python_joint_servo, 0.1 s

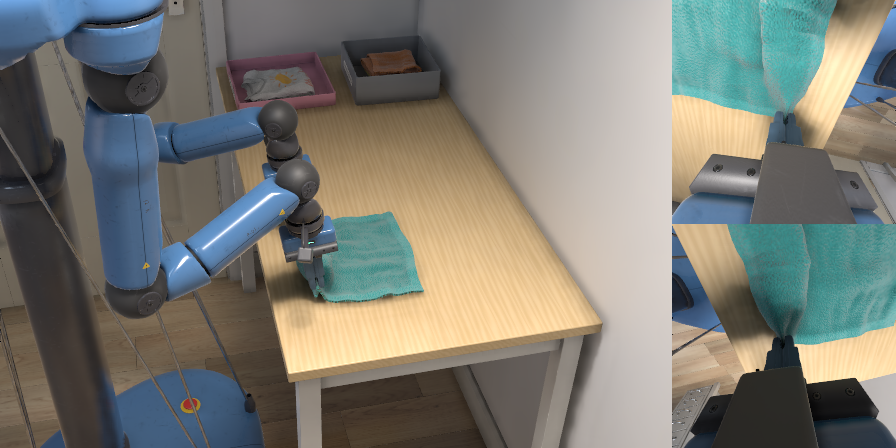R joints -25 -12 123 -3 -105 -67, 353 -102 46, 12 0 -99, 99 1 12, 5. L joints -24 -13 124 -3 -105 -67, 351 109 46, 12 0 -99, -99 -1 -12, 5. Torso joints 667. Base. Camera 149 -1323 1093, 16 79 -60, 98 -20 0
right.servo_j([-0.431, -0.208, 2.146, -0.051, -1.825, -1.166])
right.gripper.move(0.005)
left.servo_j([-0.414, -0.221, 2.157, -0.053, -1.826, -1.162])
left.gripper.move(0.005)
torso.move(0.667)
base.move(0.000, 0.000, 0.000)

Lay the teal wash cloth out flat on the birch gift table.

right.servo_j([-0.434, -0.212, 2.138, -0.019, -1.887, -1.154])
right.gripper.move(0.006)
left.servo_j([-0.414, -0.226, 2.149, -0.018, -1.887, -1.151])
left.gripper.move(0.006)
